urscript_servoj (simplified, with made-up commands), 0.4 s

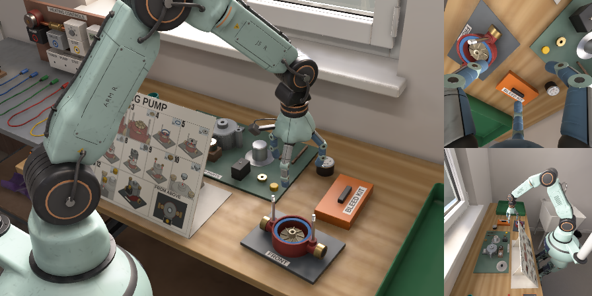R joints 28 26 102 5 45 -43, 428 -231 150, 0 0 -100, 98 22 0, 105, tips 0 -64 147, 51 29 147, -51 30 146. Torso joints 280. Base. Camera -443 -704 936, 63 50 -59, 57 -82 -7
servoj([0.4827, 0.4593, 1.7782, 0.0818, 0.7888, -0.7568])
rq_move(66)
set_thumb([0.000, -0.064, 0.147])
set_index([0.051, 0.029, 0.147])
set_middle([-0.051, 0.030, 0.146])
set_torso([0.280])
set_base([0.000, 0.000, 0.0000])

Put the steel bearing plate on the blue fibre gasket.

servoj([0.2755, 0.5331, 1.6500, 0.0562, 0.8287, -0.4740])
rq_move(122)
set_thumb([0.000, -0.051, 0.147])
set_index([0.035, 0.020, 0.147])
set_middle([-0.035, 0.020, 0.147])
set_base([0.000, 0.000, 0.0004])
